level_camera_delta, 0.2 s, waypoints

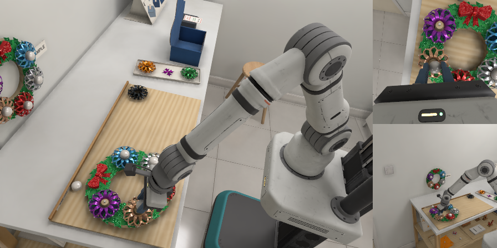R -27 707 341, -35 94 -3, -8 0 100, 29. Camera 1591, 11 72 69, 99 -14 0

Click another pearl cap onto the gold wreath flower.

R494504496500500500491
